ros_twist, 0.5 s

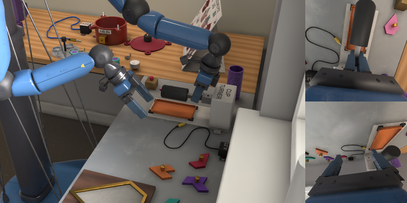R 452 -51 99, 64 7 -77, -11 99 0, 88. L 598 78 81, -27 0 -96, 0 100 0, 13. Base. Camera 788 -1021 820, -25 79 -57, 95 30 0

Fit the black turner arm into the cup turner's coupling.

right_twist: {linear: {x: -0.012, y: 0.030, z: 0.005}, angular: {x: 0.00, y: 0.00, z: 0.05}}
right_gripper: {position: 0.050}
left_twist: {linear: {x: -0.005, y: -0.001, z: 0.001}, angular: {x: -0.01, y: 0.01, z: 0.00}}
left_gripper: {position: 0.067}
cmd_vel: {linear: {x: 0.001, y: 0.000}, angular: {z: 0.000}}
